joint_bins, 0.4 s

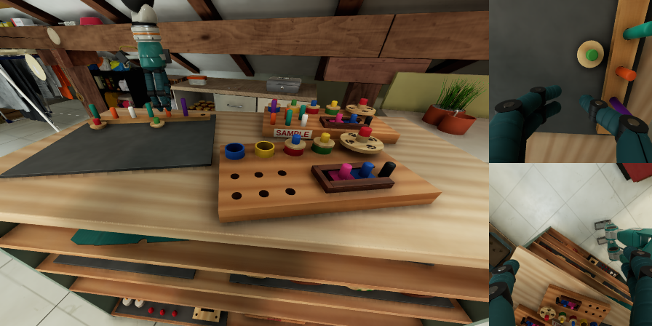R joints 94 89 -50 117 115 -106 -112, 360 -294 335, 0 1 -100, -98 21 0, 126, tips 0 -75 146, 12 74 147, -12 74 147. L joints 37 105 -50 92 -74 65 51, 353 583 90, 0 0 -100, 62 79 0, 22, tips 0 20 145, 12 -19 147, -12 -19 146. Torso joints 471. Base. Head 46 36. Camera 169 63 238, 56 58 -59, 72 -70 0

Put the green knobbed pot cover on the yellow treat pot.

128 128 128 128 128 128 128 255 128 128 128 128 128 128 128 128 128 115 125 120 97 144 117 90 45 128 128 128 128 128 128 128 128 128 128 128 128 128 128 128
